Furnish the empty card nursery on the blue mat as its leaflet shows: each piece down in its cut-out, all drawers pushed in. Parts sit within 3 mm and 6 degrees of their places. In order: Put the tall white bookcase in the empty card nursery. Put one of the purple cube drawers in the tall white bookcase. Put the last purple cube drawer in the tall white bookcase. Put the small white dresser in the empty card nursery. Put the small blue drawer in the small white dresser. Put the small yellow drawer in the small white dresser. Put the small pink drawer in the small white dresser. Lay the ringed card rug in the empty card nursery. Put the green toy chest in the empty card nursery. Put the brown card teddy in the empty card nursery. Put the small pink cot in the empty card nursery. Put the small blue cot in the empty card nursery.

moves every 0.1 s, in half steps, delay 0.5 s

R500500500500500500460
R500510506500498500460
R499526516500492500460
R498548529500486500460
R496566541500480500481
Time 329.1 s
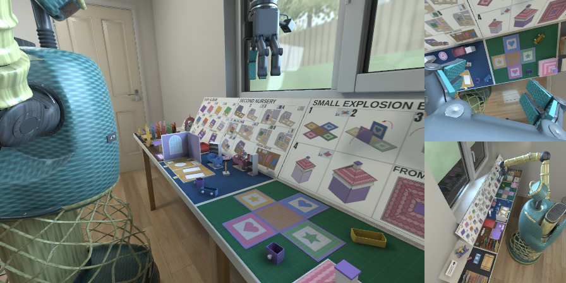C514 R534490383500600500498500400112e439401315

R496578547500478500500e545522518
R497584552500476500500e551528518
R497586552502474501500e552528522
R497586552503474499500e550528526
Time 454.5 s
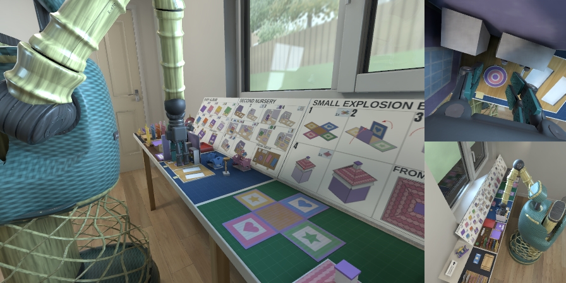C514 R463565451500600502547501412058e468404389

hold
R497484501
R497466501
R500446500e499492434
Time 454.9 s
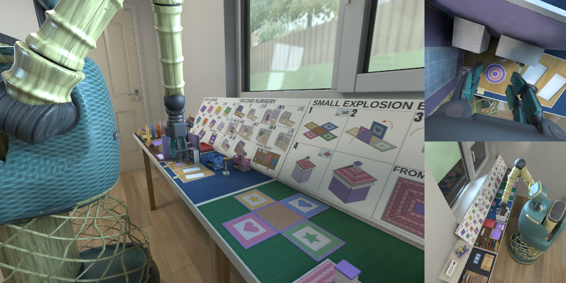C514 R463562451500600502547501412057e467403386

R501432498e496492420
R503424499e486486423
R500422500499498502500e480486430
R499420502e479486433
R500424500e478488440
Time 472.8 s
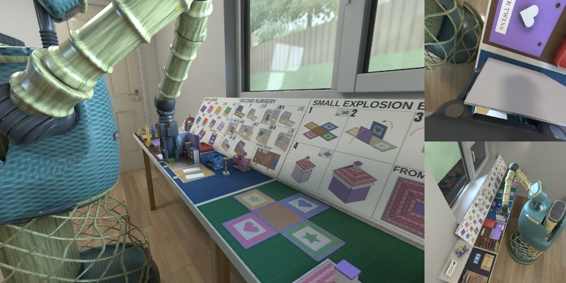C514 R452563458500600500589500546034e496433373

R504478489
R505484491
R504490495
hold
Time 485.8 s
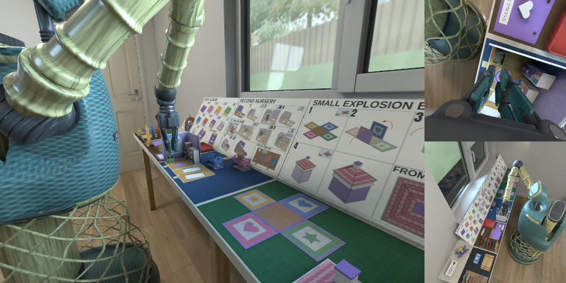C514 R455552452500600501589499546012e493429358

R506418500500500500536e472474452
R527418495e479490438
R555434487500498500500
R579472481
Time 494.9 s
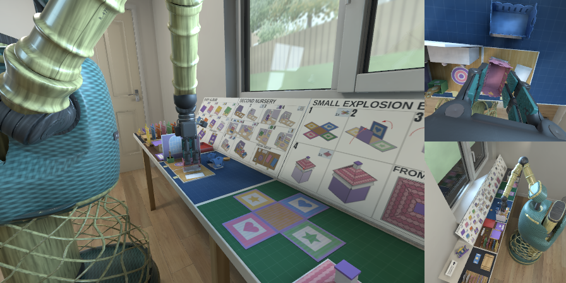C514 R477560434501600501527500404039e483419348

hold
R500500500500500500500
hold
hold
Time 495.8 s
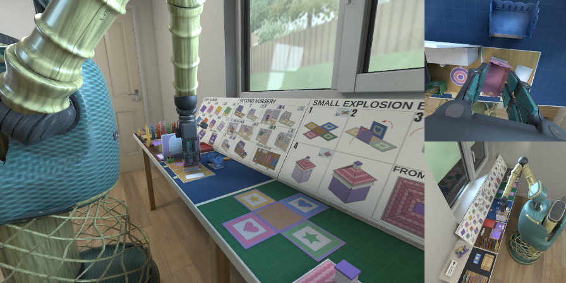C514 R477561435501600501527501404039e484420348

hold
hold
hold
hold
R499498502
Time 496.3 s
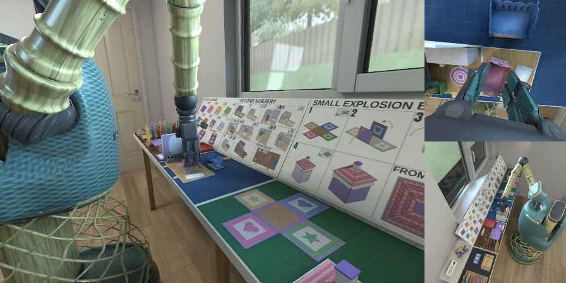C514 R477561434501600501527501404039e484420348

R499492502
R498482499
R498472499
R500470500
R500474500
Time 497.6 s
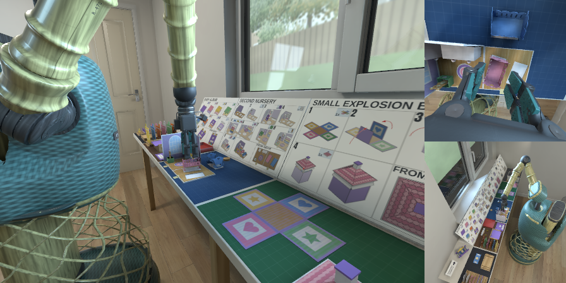C514 R477553434501600501527501404050e480417343

R526494509500444500500e523536476
R532498511500436500500e527540478
R532500511498434499500e529542483
R532502511500432500500e527542484
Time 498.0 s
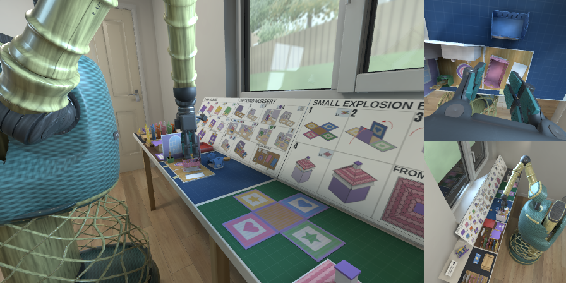C514 R478552435502600501533501406059e480417341

R532504511500430500500e526540486
R532504511500430500500e525540489
R532504511500432500500e524538491
R532504511500432500500e522536493
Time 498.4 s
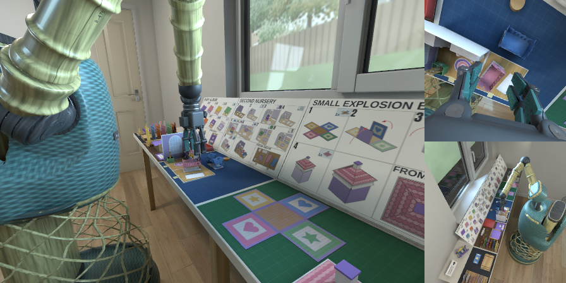C514 R484551437501600501574500433062e486426336

R532504511501432498500e519534494
R532504511501432498500e518534496
R530502510501436498500e516530497
R523504508500452500500e513524500
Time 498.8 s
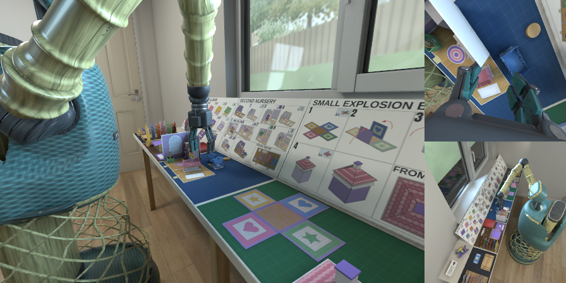C514 R491551439500600501596500473062e492435334

R515502505498468499500e510516501
R508500503498482499500
R503500503501490498500
R501500503
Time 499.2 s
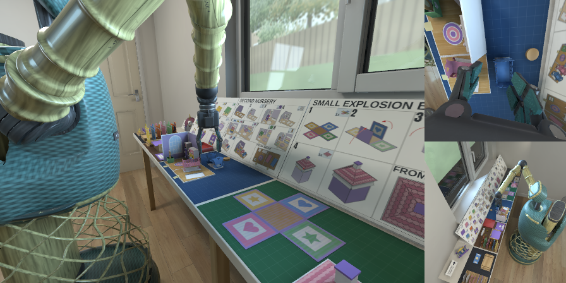C514 R498552441500600501597500523062e496442332

hold
R500500500500500500500
hold
hold
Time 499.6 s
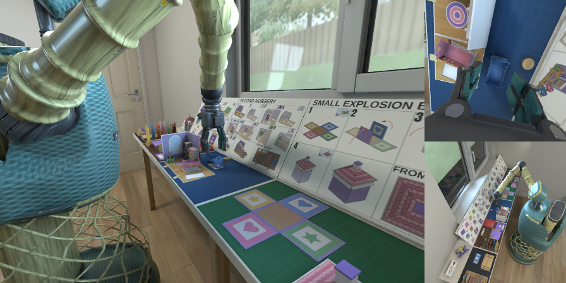C514 R501553442500600500590500544062e497444333

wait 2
R500508500500500500492
R499518502
R499528502500498500500
R500534500
R500528500
R500516500
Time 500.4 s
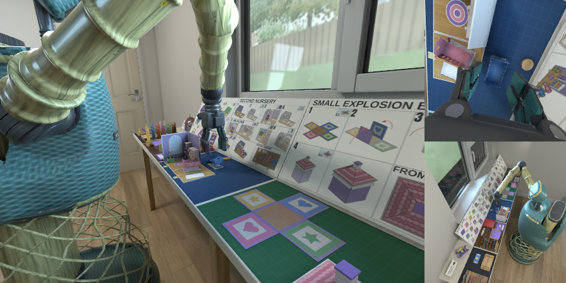C514 R501553442500600501589499545062e497445333

R500508500
R500506500e503510497
hold
hold
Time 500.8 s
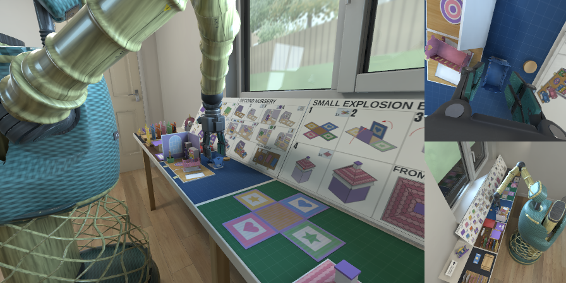C514 R501559442500600500589500546054e499447335

hold
hold
R499500502500500500482
hold
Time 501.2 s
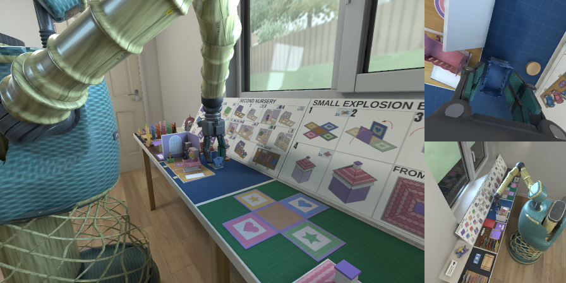C514 R501561442500600500589500546054e500449335

hold
hold
R498498499
R498490499500500500495
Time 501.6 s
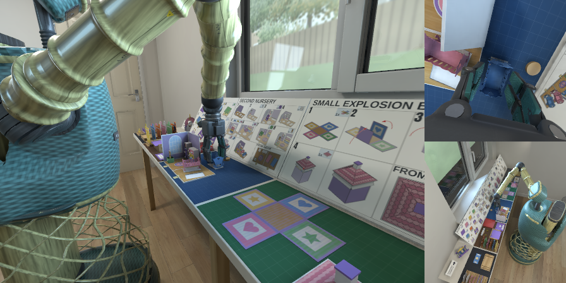C514 R501561442500600501589499546054e500448335

R500482500
R500476500
R500474500
R500482500
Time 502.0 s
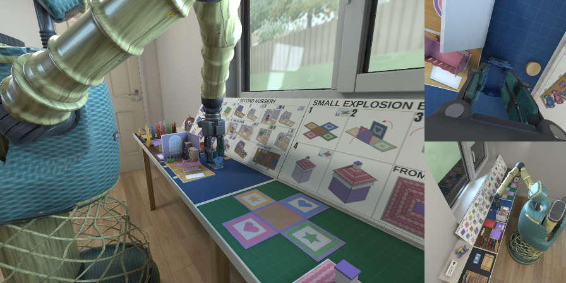C514 R501561442500600501589499546039e500448335

hold
hold
R497484497500508500500
R492466493500518500500e486484485
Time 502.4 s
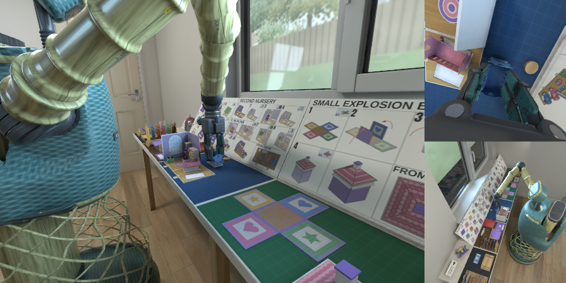C514 R501556442500600501589499546039e498446334

R486462485500536500500e480476478
R481470476499552502500e474468476
R476478471499562502500e470466477
R472482469500568500500e469466479
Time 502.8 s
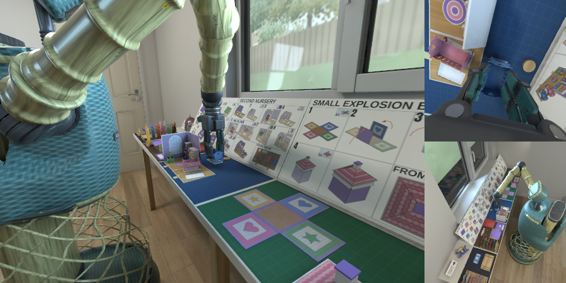C514 R501555442500600501589500546039e497444333

R472488469500568500500e469466481
R474490470499568502500e470466483
R474492470499568502500e470468483
R472492469500568500500e467466484
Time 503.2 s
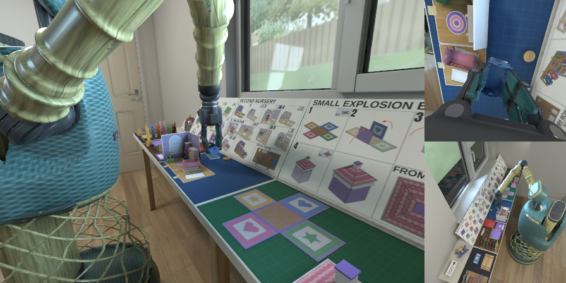C514 R497548437500600501600500510039e492438328

R474492470500568500500e465466486
R474494470499568502500e466468488
R472502469499568502500e468470493
R474514472500566500500e475472500
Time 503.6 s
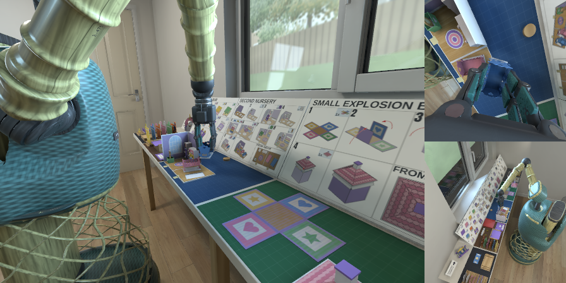C514 R491545430500600501591500459039e485431324

R477538475500560500500e489482513
R482558479500548500500e505492527
R489556488498528499500e517502529
R495538496e519508524
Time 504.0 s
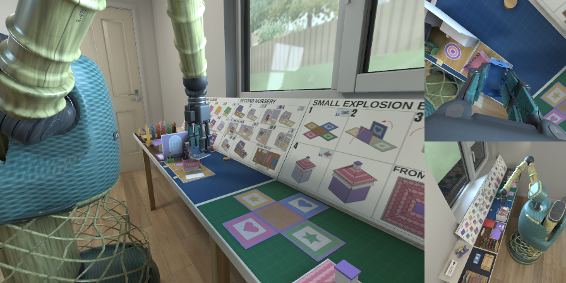C514 R486545424500600501564501423039e477424321

R497524501e514506515
R499516502e508504507
Re504502501
hold
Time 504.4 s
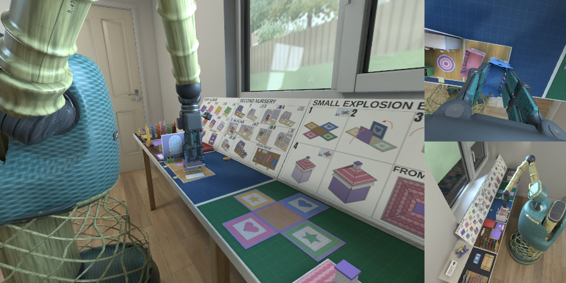C514 R482555419501600501527501404039e478422325

hold
R500500500
hold
hold
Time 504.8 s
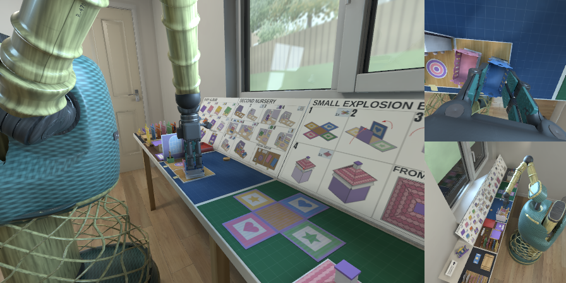C514 R481559419501600501527500404039e480423328

hold
R500500500
R500502500
R500504500
R500504500
R500504500
R500504500
R500506500
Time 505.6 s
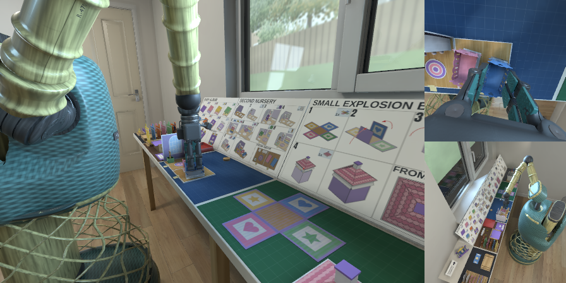C514 R481559419501600501527500404039e480423328

R500506500
R500504500
hold
hold
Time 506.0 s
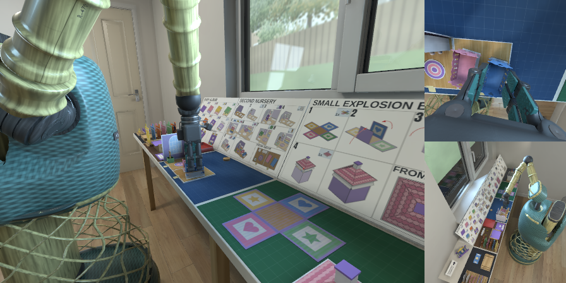C514 R481560419501600501527500404039e480423328

R500502500502500501511
hold
R500502500500500500500
hold
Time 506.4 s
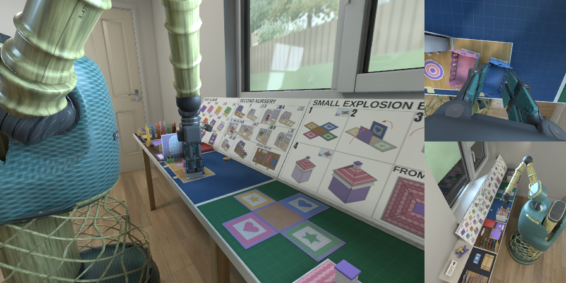C514 R482561419501600501527500404039e481423329

R499496502
R500488500
R500478500
R500470500
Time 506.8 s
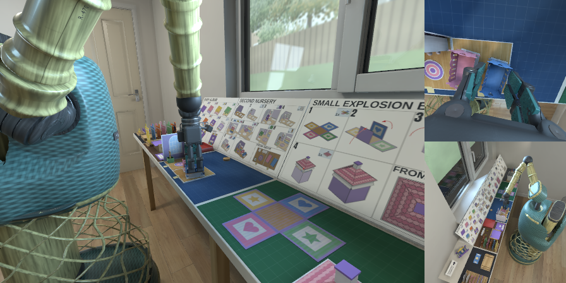C514 R482561419501600501527501404050e481424328

R500468500
R500474500
R499484502
hold
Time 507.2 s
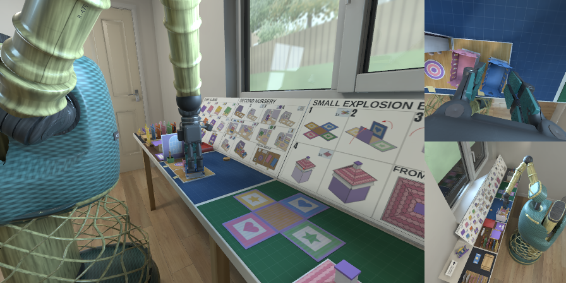C514 R482558419501600501526501404050e479423327

hold
hold
R500484500500500500540e494500487
R500466500e484494478
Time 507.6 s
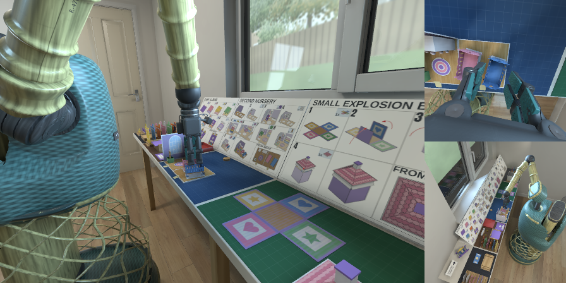C514 R482553419501600501527501404050e476420325

R498448499e474488472
R500438500e466484469
R500440500e469486472
R500450500e476490479
R502466501e484494486
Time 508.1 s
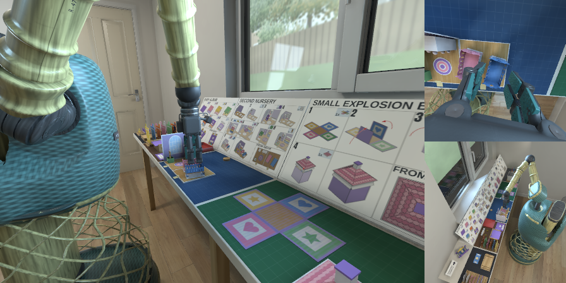C514 R482550419501600501527501404050e474420322

R502480501e489496494
Re496498499
hold
hold
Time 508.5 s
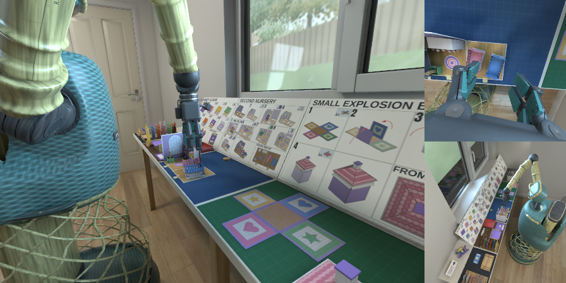C514 R481538419501600501527501404090e468417316

hold
hold
hold
hold
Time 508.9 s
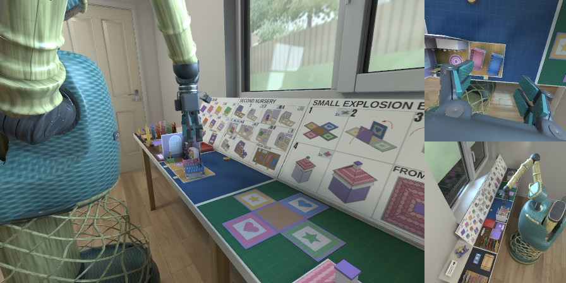C514 R482535419501600501527501404090e466416315

hold
hold
hold
hold
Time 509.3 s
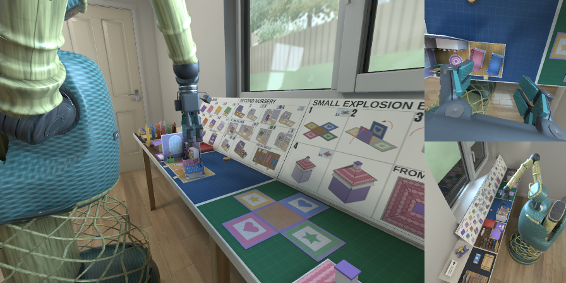C514 R482535419501600501527501404090e467416315

hold
hold
hold
hold
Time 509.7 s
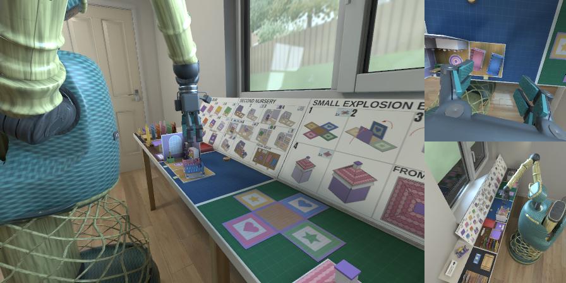C514 R482535419501600501527501404090e467416315

done
